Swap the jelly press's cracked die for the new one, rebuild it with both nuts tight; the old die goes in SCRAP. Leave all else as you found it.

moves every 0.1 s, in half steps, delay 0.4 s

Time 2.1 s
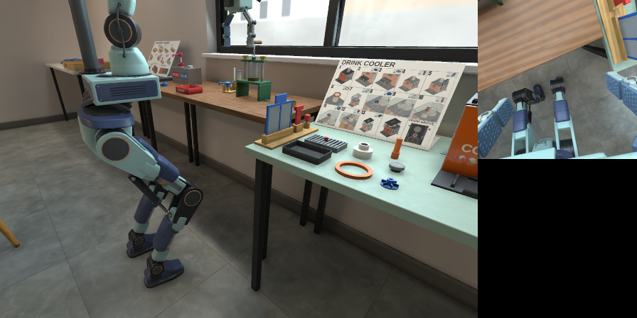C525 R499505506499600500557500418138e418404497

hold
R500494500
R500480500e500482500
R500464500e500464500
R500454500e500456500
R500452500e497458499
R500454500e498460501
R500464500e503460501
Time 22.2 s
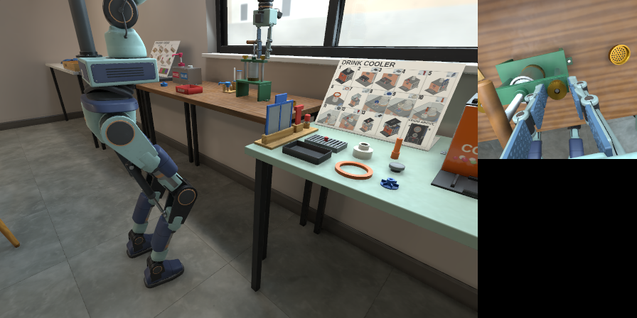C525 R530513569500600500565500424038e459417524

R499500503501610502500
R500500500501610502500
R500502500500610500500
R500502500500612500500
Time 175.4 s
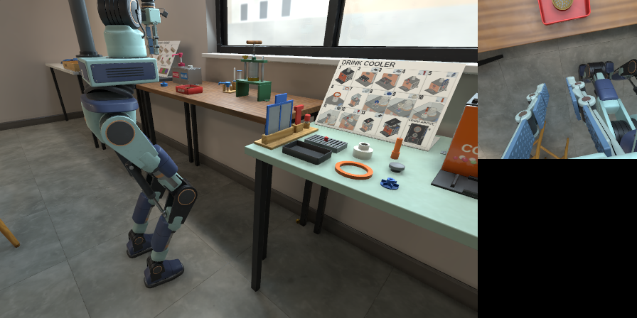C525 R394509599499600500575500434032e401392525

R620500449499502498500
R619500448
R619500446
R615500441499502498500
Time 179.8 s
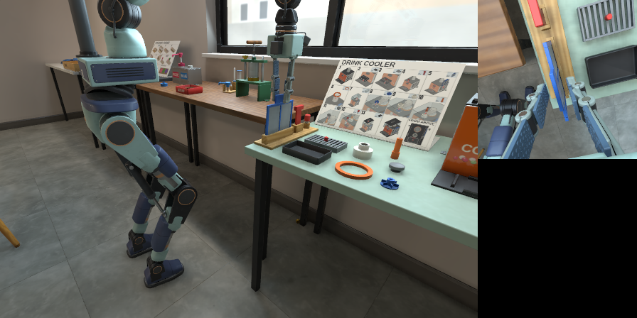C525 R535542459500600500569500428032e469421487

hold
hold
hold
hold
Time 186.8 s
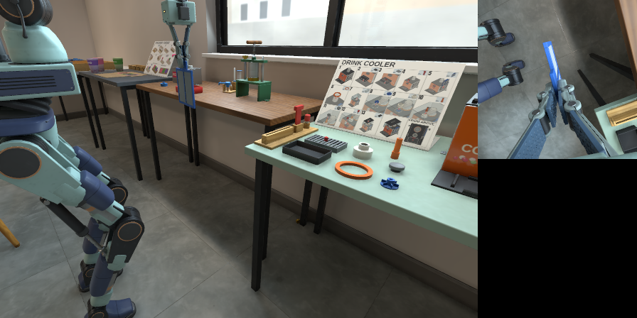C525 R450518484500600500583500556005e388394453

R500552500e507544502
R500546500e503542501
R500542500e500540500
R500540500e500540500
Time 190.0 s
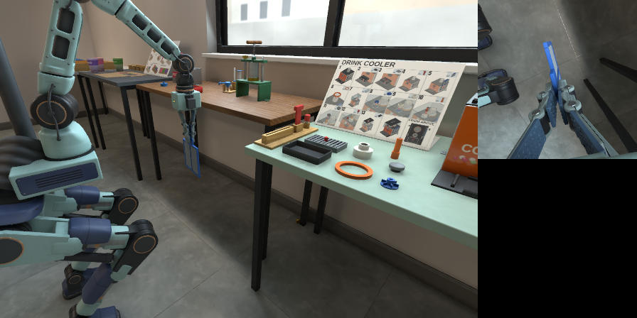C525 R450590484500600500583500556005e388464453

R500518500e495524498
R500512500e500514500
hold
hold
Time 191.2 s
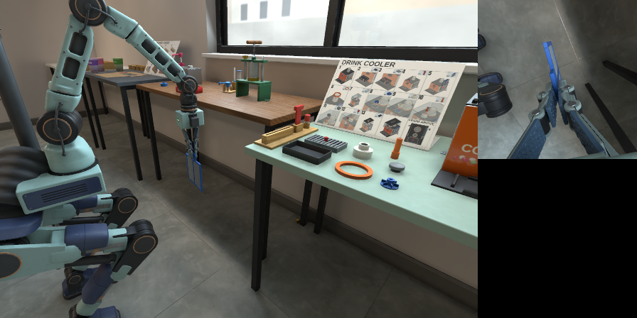C525 R452609487499600499583501556005e393479455

R529600538509502484500
R532598540510500486500
R534598541512500485500
R537598542511500483500
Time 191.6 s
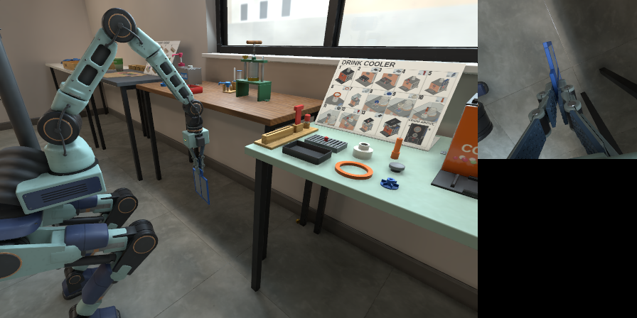C525 R457632494503600502583496556005e408490464

R541594542511500483500
R544592544511500483500
R544592545511500483500
R544590545511500483500
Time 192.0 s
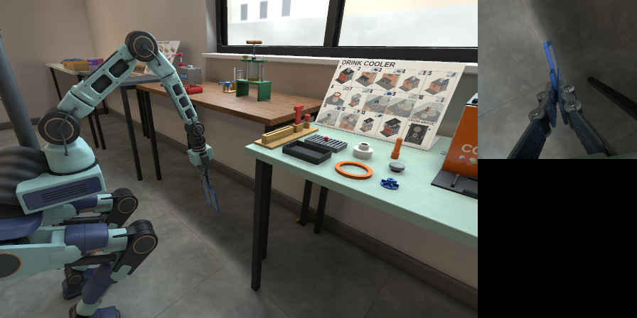C525 R464654503514599510582483555005e420504473

R546590545512500485500
R547590547510500486500
R550588548509500484500
R551586547509500484500e508608523
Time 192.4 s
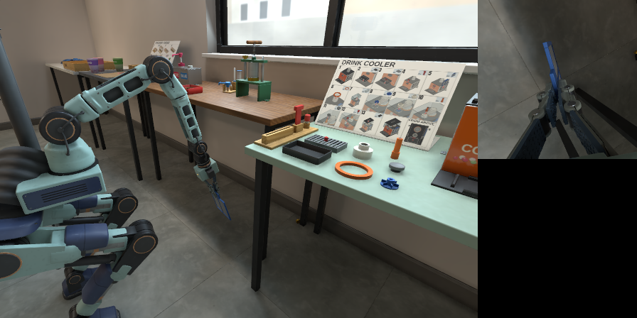C525 R473674512525595517579470554005e428522482

R557582549510500486500
R563574549507500491500
R569570554
R570560551
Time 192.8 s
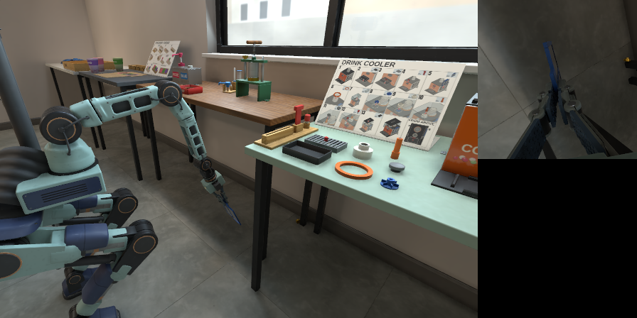C525 R483694522534591523575459551005e432545489

R569550547
R562538541
R550526533
R535514521
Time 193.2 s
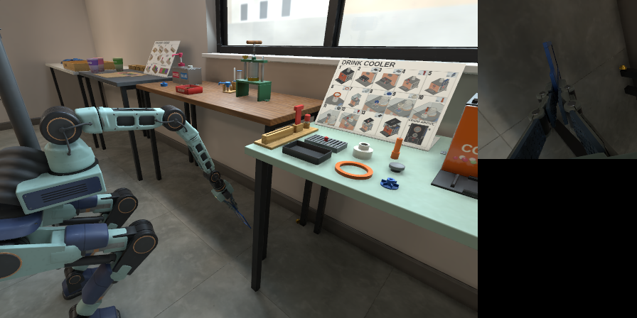C525 R496711533538589526573454550005e433569491

R524508513
R514502508
R508502504
R505500502501502497500
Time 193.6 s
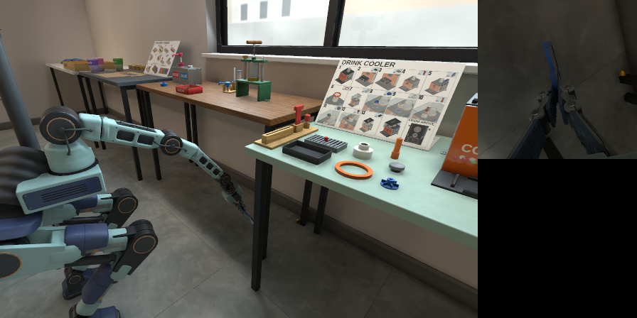C525 R507719541538589526573454550005e429594487

hold
R503498501
hold
hold
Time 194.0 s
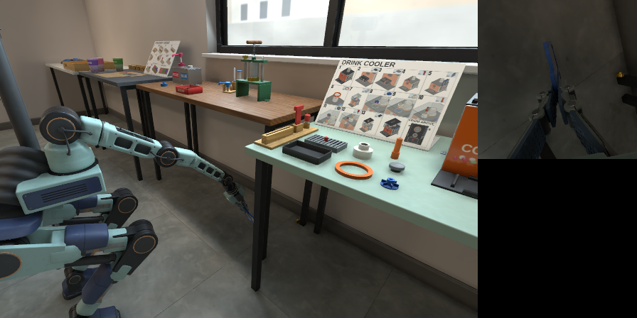C525 R509720542539588526573453550005e424606484

hold
hold
R497508499
R492516496
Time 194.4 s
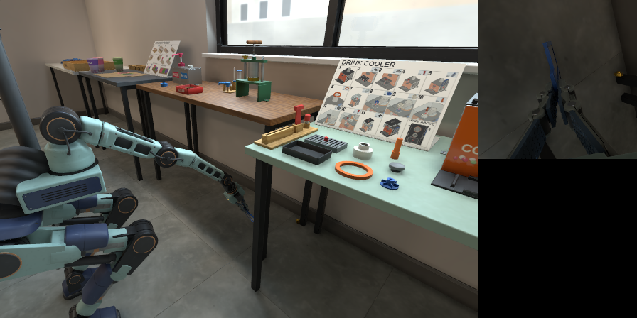C525 R510720543540588526573452549005e424606484

R489522493
R492518495501500497500
R493518494
R493516494
R494512496
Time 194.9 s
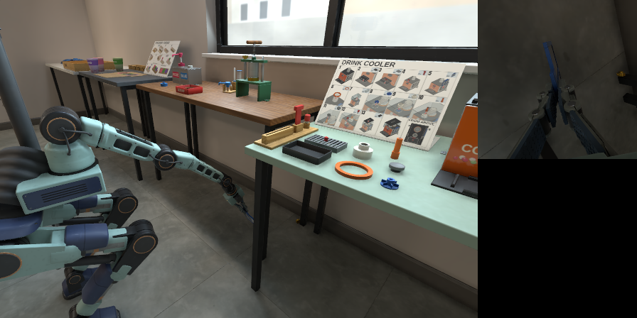C525 R509722542539588526573453549005e422609483

R497504499e503494501
Re506488504
hold
hold
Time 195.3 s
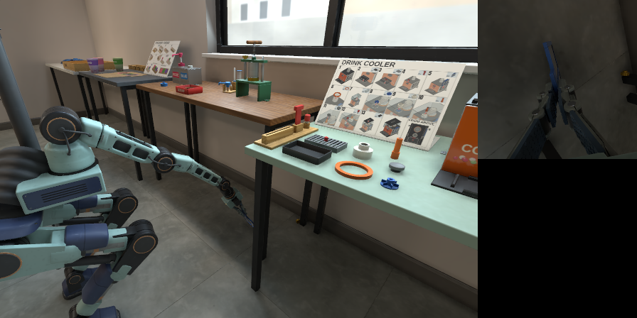C525 R507726541540588527573452549005e421612482

B501500500
B507500500
B517499500
B530498500
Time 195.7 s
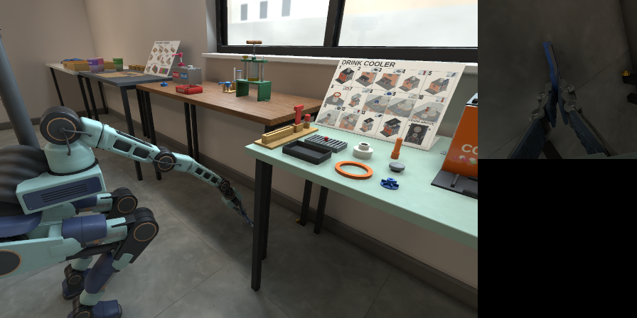C525 R507726541540587527573452549005e421611483

B541497500
B551496500
B558496500
B562496500
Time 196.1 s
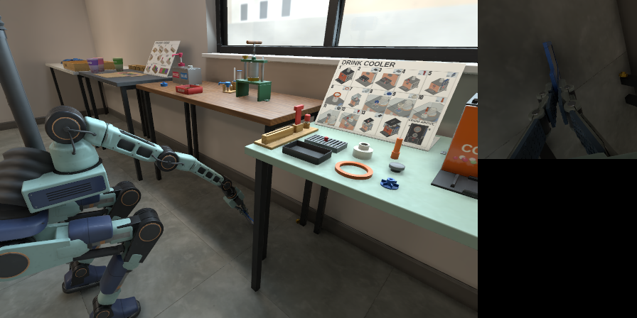C525 R511726543540587527573451549005e424611484

B565495500
B564495500
B560496500
B556496500
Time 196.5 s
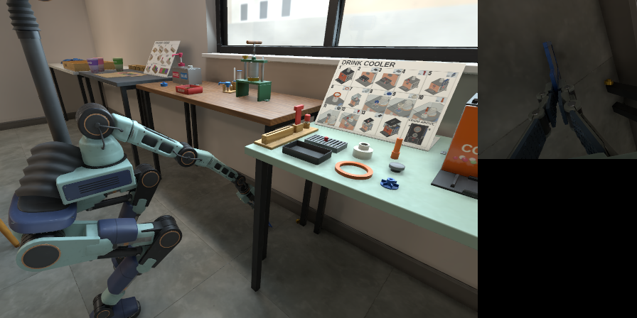C525 R530726555540588527573452549005e442611495

B548496500
B538497500
B528498500
B517499500
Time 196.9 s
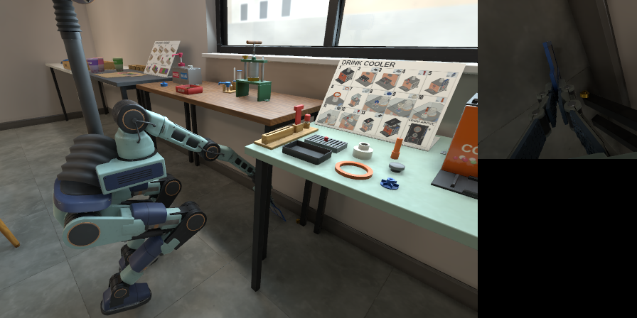C525 R554726569540588527573452549005e465611510

hold
hold
hold
hold
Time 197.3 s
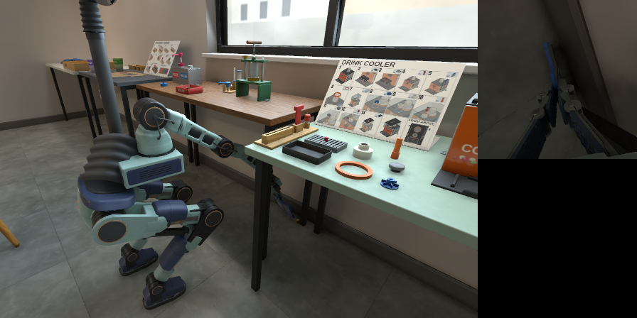C525 R567726577540588527573452549005e481611519

hold
hold
B502496500
B505488500
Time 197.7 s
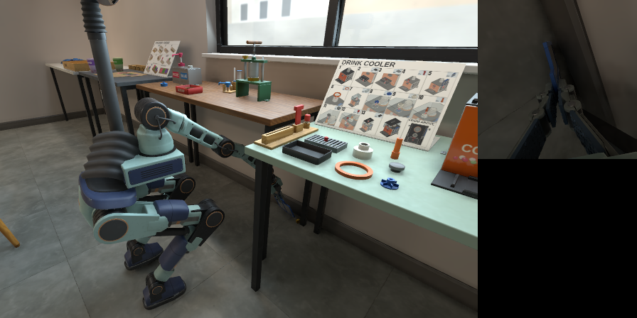C525 R567726577540588527573452549005e482611519

B509481500
B510477500
B509479500
B506486500
hold
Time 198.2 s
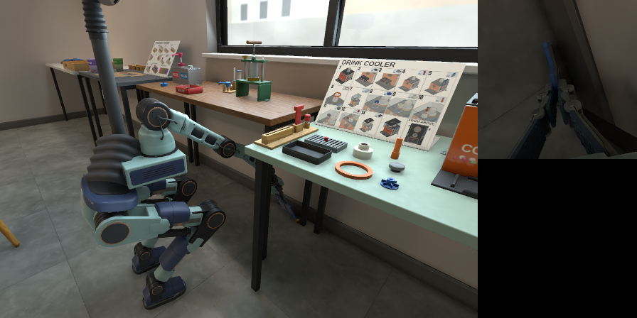C525 R570726575540587527573452549005e484611518

hold
B500500500
B495498500
B485497500
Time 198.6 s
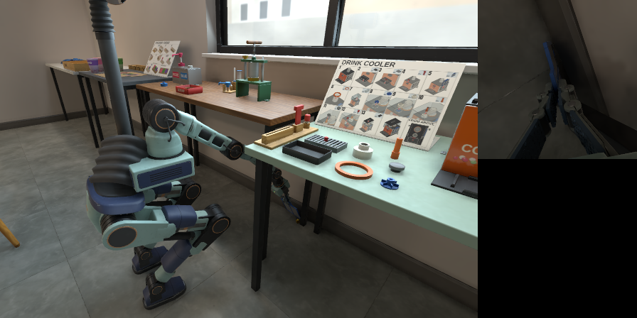C525 R578726571540588527573452549005e492611513

B478497500
B481497500
hold
hold
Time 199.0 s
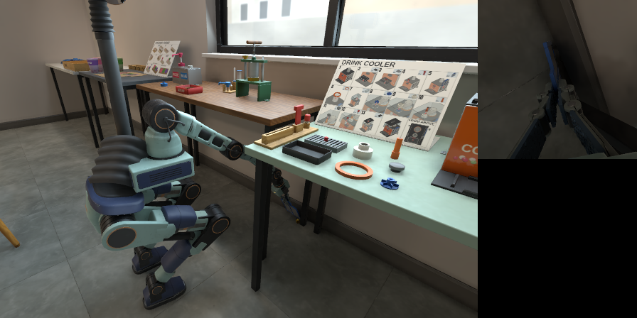C525 R577726570540588527573452549005e492611513

hold
hold
hold
hold
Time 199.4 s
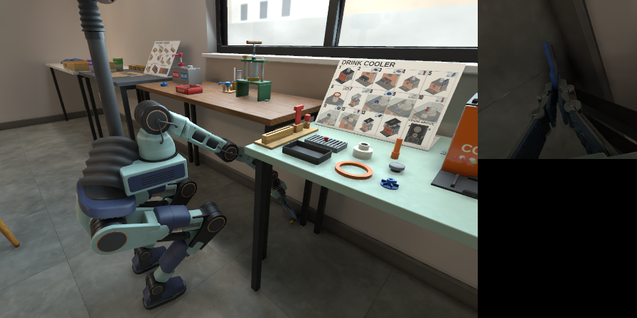C525 R572726566540587527573451549005e486611508

hold
hold
hold
hold
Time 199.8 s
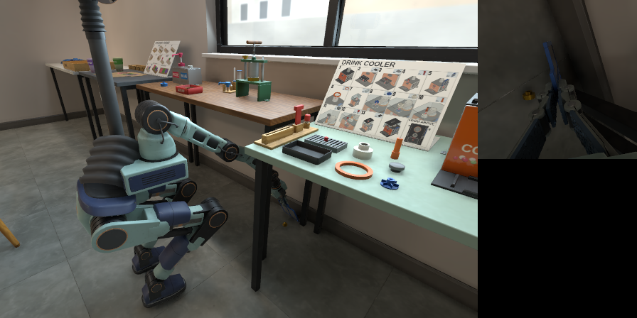C525 R572726566540588527573452549005e487611508

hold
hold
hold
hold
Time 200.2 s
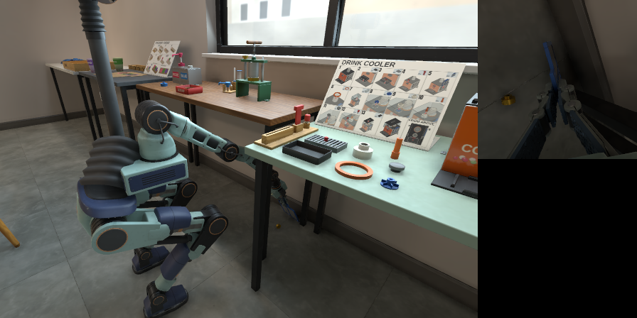C525 R572726566540588527573452549005e487611508

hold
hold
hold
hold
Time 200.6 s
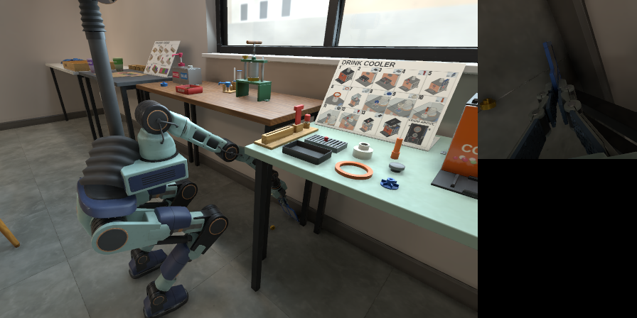C525 R572726566540588527573452549005e487611508

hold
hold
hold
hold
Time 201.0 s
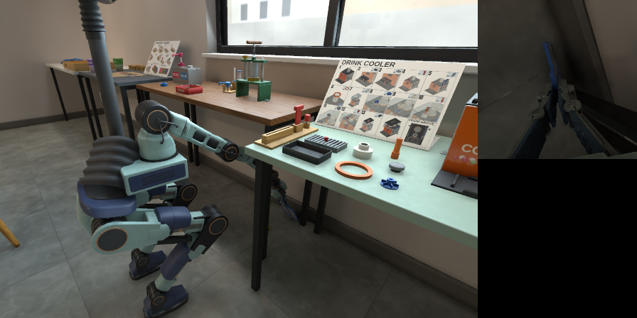C525 R572726566540588527573452549005e487611508

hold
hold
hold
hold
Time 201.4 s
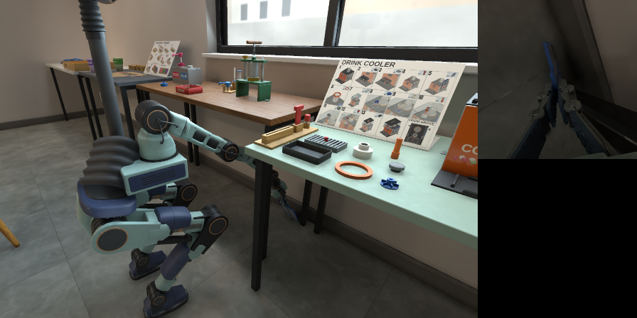C525 R572726566540588527573452549005e487611508

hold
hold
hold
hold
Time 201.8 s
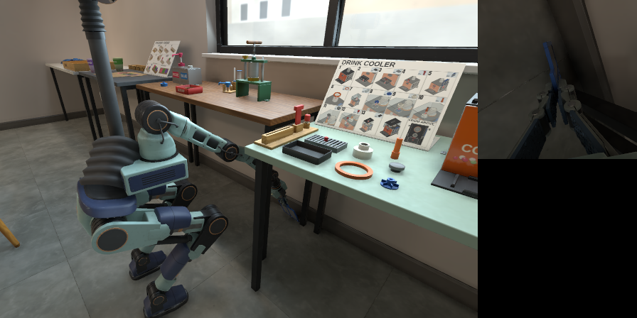C525 R572726566540588527573452549005e487611508

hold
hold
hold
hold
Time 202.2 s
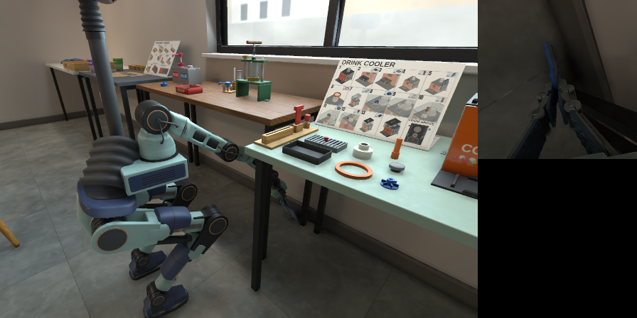C525 R572726566540588527573452549005e487611508

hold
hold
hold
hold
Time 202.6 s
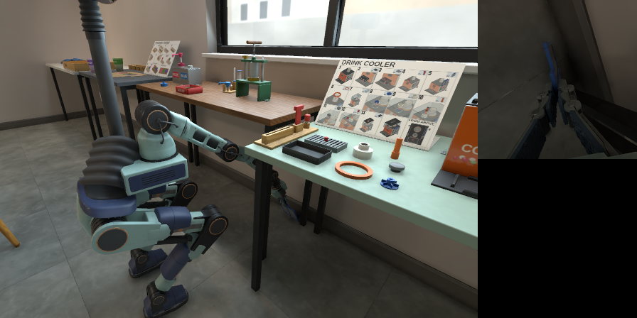C525 R572726566540588527573452549005e487611508

B494501500
B482502500
B467503500
B454504501
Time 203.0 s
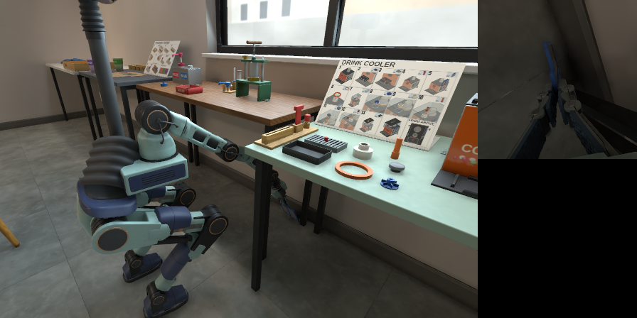C525 R572726566540588527573452549005e487611508

B446504501
B442505501
B443505501
B449505501
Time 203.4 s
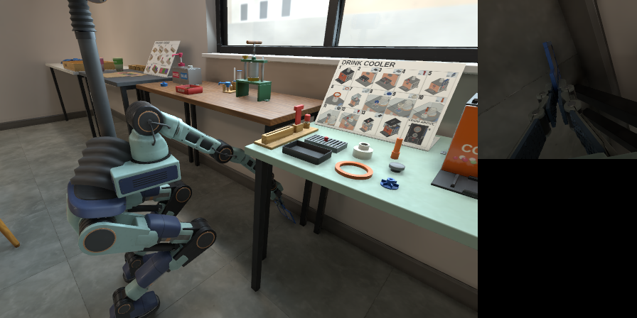C525 R564726561540588527573452549005e480611504

B459503500
B473502500
B487501500
hold
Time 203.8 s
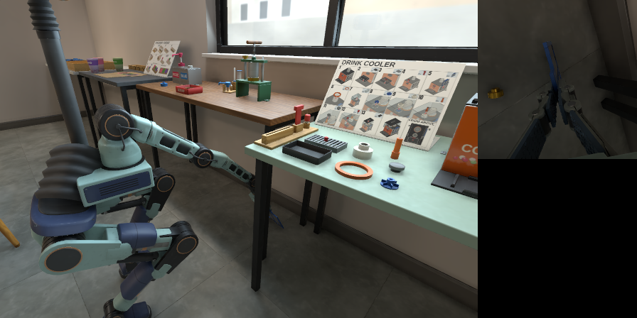C525 R542726549540587527572451549005e459611492

hold
hold
hold
hold
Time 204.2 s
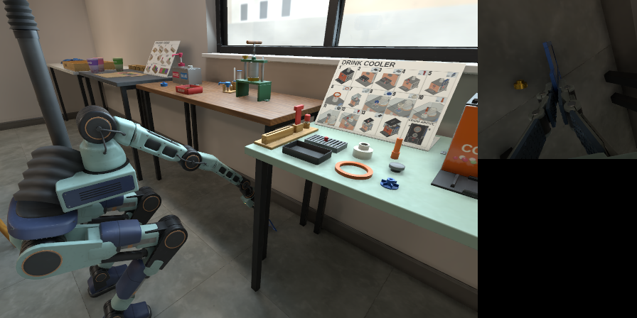C525 R533726544540587527572451549005e448611486

R497498497499500503500
R493496492498500505500
R490492489495500508500
R484492485493500509500
R480492482492500512500
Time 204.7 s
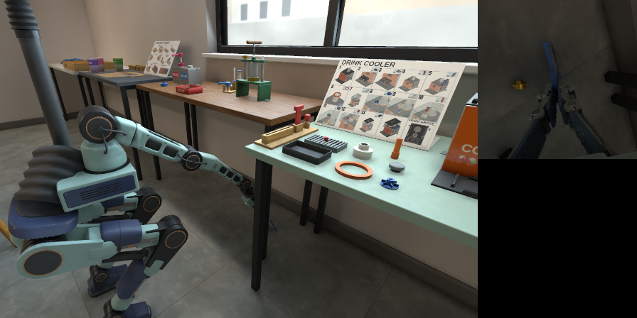C525 R533726544540588527572452549005e448611486

R479492482492500514500
R478492480490500514500
R480492480492500514500
R480492480492500514500
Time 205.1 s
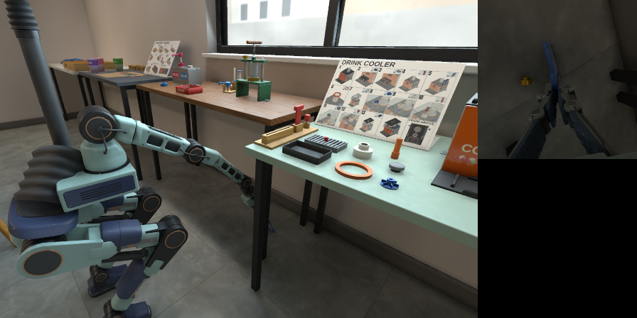C525 R531725542536590524575457551005e452603488

R478494480492500512500
R473496484493500509500
R468498488495500508500
R464498490495500508500
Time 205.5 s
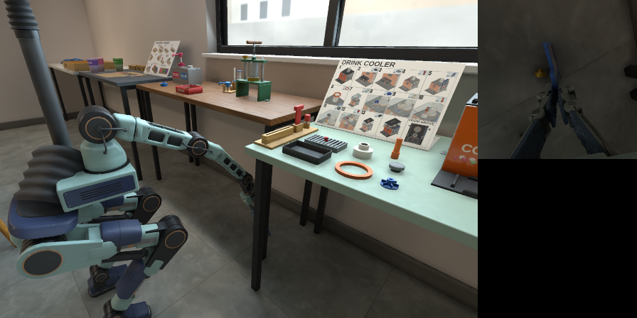C525 R527723537527595518578468553005e455596489

R465498492495500508500
R465498492496500508500
R467500491496500506500
R475498494496500506500
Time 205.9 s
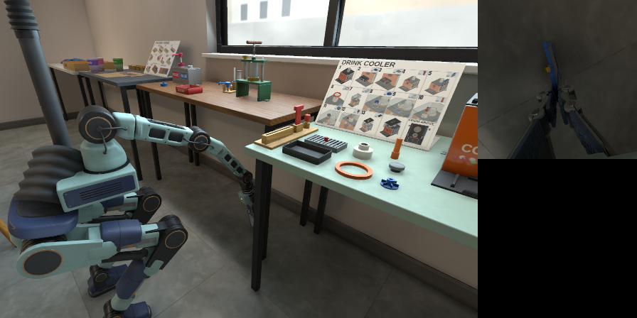C525 R521722534520597513581476554005e457591490

R483500495
R492500496
hold
hold
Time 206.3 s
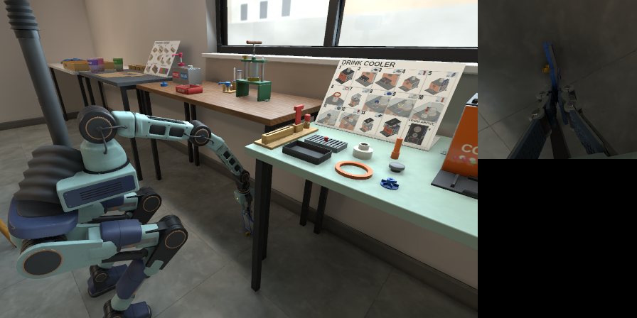C525 R513722532515598510582482555005e458585492

hold
hold
hold
R503500501
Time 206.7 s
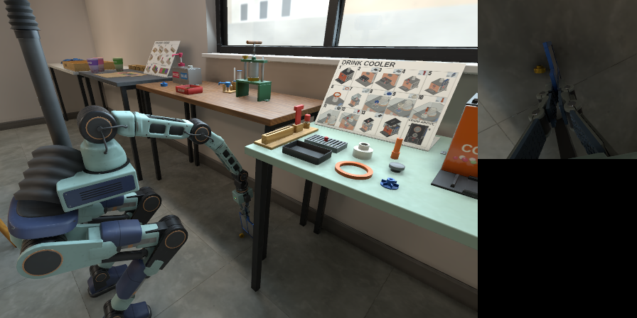C525 R511722531513599509582484555005e458584493

hold
hold
hold
hold
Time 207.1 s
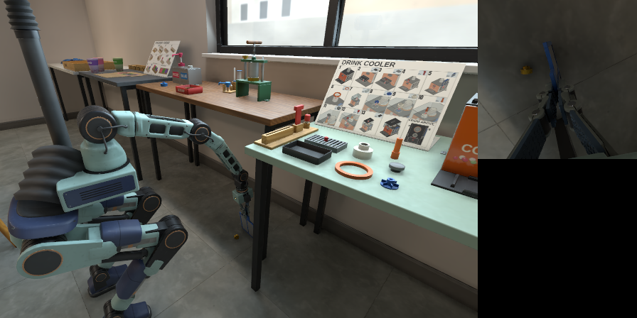C525 R511722531513599509582484555005e458584493

hold
hold
hold
hold
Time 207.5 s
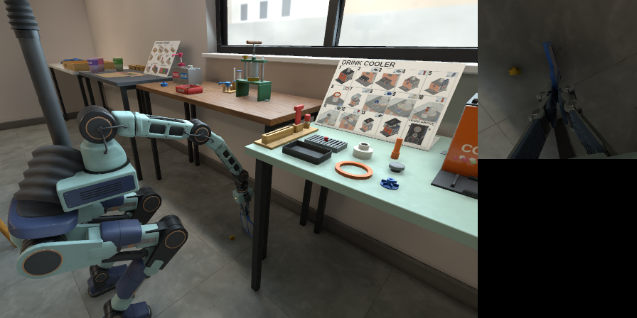C525 R511722531513599509582484555005e458584493

hold
hold
hold
hold
